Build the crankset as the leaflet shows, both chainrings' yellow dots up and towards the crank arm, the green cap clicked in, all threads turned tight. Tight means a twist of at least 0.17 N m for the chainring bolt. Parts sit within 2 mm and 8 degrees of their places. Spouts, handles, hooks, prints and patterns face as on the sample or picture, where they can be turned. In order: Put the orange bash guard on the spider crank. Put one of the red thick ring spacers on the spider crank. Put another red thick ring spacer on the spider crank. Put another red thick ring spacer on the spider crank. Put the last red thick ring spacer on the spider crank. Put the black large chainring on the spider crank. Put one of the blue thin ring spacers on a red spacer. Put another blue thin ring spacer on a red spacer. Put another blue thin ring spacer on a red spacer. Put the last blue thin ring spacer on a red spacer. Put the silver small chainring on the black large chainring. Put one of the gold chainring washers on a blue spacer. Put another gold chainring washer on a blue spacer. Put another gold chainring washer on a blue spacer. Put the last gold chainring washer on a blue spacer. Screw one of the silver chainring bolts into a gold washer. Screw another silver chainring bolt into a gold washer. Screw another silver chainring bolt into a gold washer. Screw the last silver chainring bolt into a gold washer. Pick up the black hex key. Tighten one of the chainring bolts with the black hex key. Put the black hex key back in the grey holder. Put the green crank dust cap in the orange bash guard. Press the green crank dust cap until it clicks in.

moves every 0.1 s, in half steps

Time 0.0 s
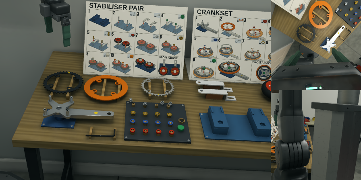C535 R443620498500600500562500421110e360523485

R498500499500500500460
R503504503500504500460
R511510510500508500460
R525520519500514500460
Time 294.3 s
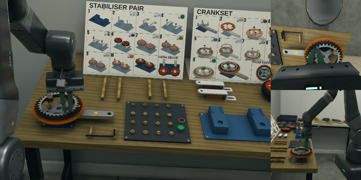C535 R454664459500600500401500484009e433530409

hold
R501500498500498500510
hold
R501500498500500500500
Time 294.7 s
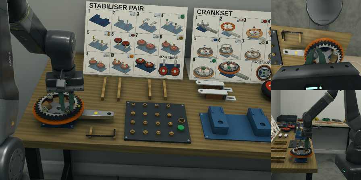C535 R454664459500600500401500483019e433530409

hold
R500498500500492500500
R498498499500454500500
R499500497500414500500
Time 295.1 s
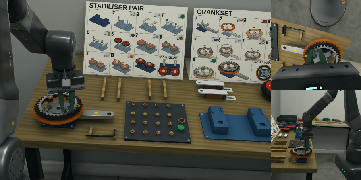C535 R454664459500600500408500460019e433530410

R499500497500396500500
R500500500500392500500
R500498500500392500500
R501498498500394500500
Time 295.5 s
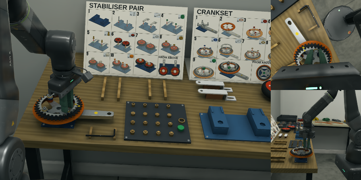C535 R454664459500600500466500406019e433530410

R499498497500394500500
R499500497500392500500
R500500500500392500500
R500500500500392500500
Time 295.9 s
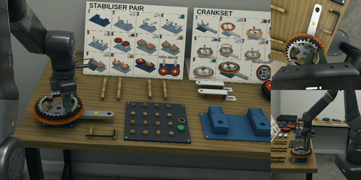C535 R454664459500600500546500411019e433530410

R501498498500392500500
R499498497500392500500
R499500497500392500500
R500500500500392500500
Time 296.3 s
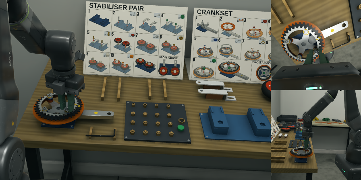C535 R454664459500600500597500474019e433530409

R500498500500394500500
R501498498500394500500
R499500497500392500500
R498500499500392500500
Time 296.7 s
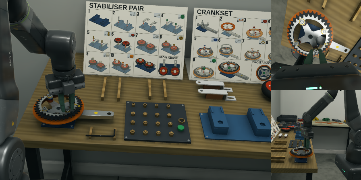C535 R454664459500600500585500553019e433530409

R498500499500392500500
R501498498500392500500
R501498498500392500500
R501500498500392500500
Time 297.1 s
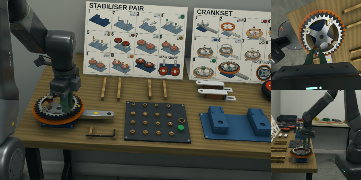C535 R454663459500600500528500596019e433530410

R498500499500392500500
R498498499502394501500
R501498498502394501500
R501500498500392500500
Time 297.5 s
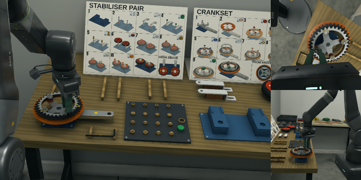C535 R454663459500600500441500581019e433530409

R500500500501392498500
R498498499500400500500
R499498497500438500500
hold
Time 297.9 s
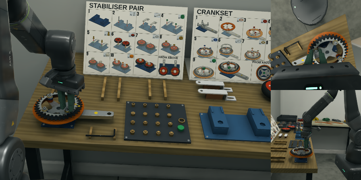C535 R454663459500600500406500534019e433530409

hold
R501500498500500500481
hold
hold
hold
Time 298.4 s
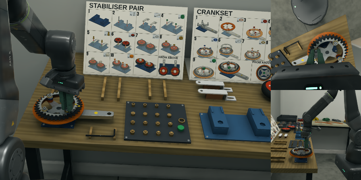C535 R454664459500600500406500534009e433530410

hold
hold
R501498498500508500500
R501498498500546500500
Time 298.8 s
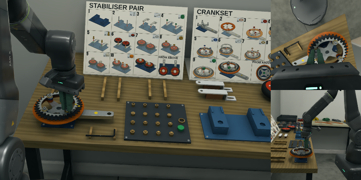C535 R454664459500600500407500536009e433530410

R501498498500586500500
R501500498500604500500
R501500498500606500500
R501500498500606500500
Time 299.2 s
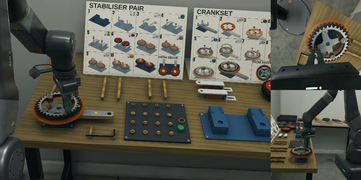C535 R454664459500600500464500593009e433530410

R501500498500608500500
R501500498500608500500
R501500498500608500500
R501500498500608500500
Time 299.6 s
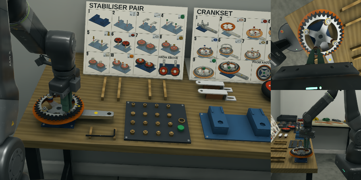C535 R454664459500600500544500590009e433530409

R501500498498606499500
R501500498498606499500
R501500498500608500500
R501500498500608500500
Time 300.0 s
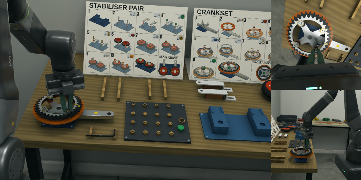C535 R454664459500600500596500529009e433530410

R501500498500608500500
R501500498500608500500
R501500498500608500500
R501500498500606500500
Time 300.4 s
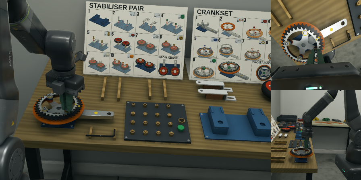C535 R454664459500600500591500458009e433530410

R501500498500606500500
R501500498500608500500
R501500498500608500500
R501500498500608500500
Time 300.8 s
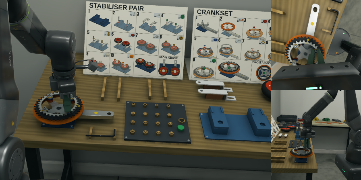C535 R454664459500600500532500405009e433530410

R501500498500608500500
R501500498500608500500
R501500498500606500500
R501500498500606500500
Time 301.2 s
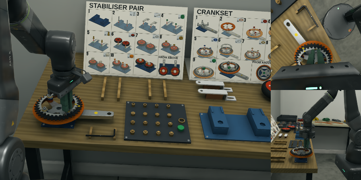C535 R454664459500600500443500418009e433530410

R501500498500608500500
R501500498500608500500
R501500498500600500500
R501500498500562500500
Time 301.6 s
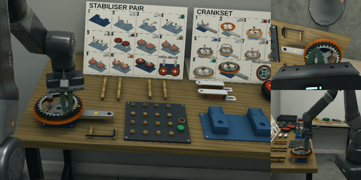C535 R454664459500600500402500479009e433530410

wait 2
R501500498500500500500
R501500498500500500510
R501500498500500500509
hold
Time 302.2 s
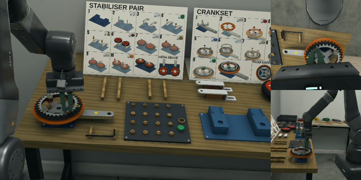C535 R454664459500600500401500483009e433530410

hold
hold
hold
R498498499500492500500
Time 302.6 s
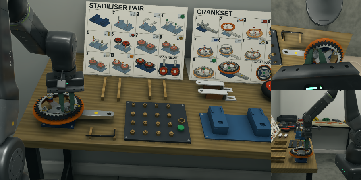C535 R454664459500600500402500482018e433530410

R498498499500454500500
R500498500501414498500
R501500498501396498500
R499500497500394500500
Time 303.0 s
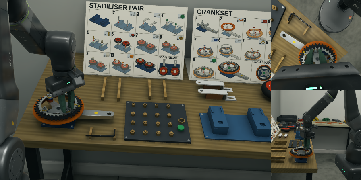C535 R454664459500600500432500427018e433530410

R499500497500394500500
R500498500500392500500
R500498500500392500500
R501500498500394500500
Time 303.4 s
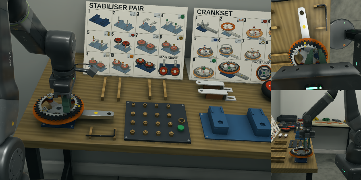C535 R454664459500600500497500400018e433530410

R499500497500394500500
R498498499500392500500
R500498500500392500500
R501500498500394500500
